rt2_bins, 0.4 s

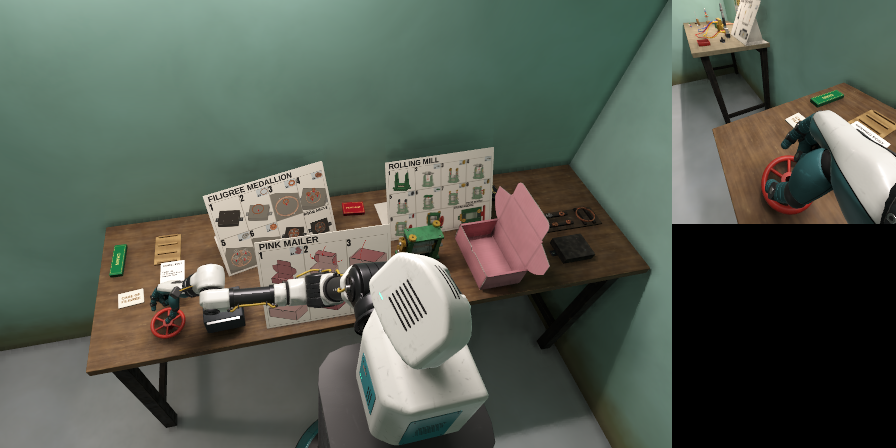R 553 -447 122, 47 34 -81, 66 -75 7, 29, tips 15 16 124, 15 77 126, 6 44 74, -10 40 66, -21 39 59. Base. Camera 220 263 1319, -16 -61 -77, -98 22 3

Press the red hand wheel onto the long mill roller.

0 113 106 98 137 130 90 200 128 131 128 128 126 128 128 128 128 128 128 127 128 128 129 128 128 128
